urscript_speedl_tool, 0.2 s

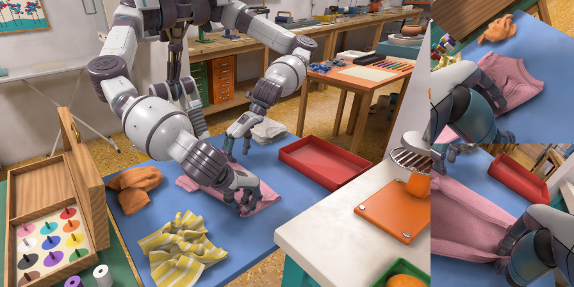R 50 566 571, 1 100 1, 86 -1 52, 0, tips 23 52 150, 31 69 153, 6 68 151. L 63 554 843, 0 100 0, 81 0 58, 44, tips 21 -26 153, 30 -91 154, 6 -91 155. Base. Camera 585, -2 51 86, 100 5 0

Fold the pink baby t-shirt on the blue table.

speedl(in_tool([0.000, 0.009, 0.003, 0.00, 0.00, 0.00]), a=5) # right
rq_move(255) # right
set_thumb([0.002, 0.012, -0.009]) # right
set_index([-0.001, -0.011, -0.004]) # right
set_middle([0.000, -0.008, -0.001]) # right
speedl(in_tool([0.000, 0.000, 0.000, 0.00, 0.00, 0.00]), a=5) # left
rq_move(160) # left
set_thumb([0.000, 0.000, 0.000]) # left
set_index([0.000, 0.000, 0.000]) # left
set_middle([0.000, 0.000, 0.000]) # left
set_base([0.000, 0.000, 0.00])
